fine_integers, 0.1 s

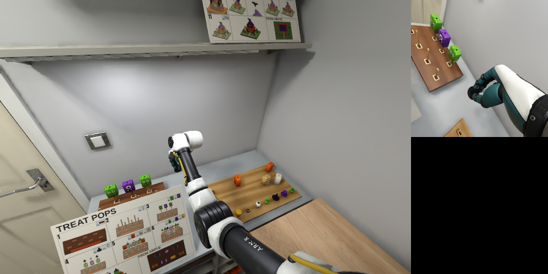R 653 -131 212, -1 0 -100, 87 49 0, 8, tips 15 32 125, 24 55 126, 7 54 125, -10 41 61, -22 41 55. Base. Head -23 33. Camera 75 -38 759, 77 -33 -55, -40 -92 0
65274,-13102,21200,-15893,-27049,48,770,1522,3177,12475,2398,5475,12609,664,5420,12534,-1034,4073,6062,-2158,4054,5491,0,0,0,-4090,5744

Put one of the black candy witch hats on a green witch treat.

68878,-9012,22905,-15693,-27249,32,0,1639,3787,12340,2296,4991,12418,646,5197,12433,-1054,4093,6028,-2117,4049,5491,-2,0,-5,-4087,5747
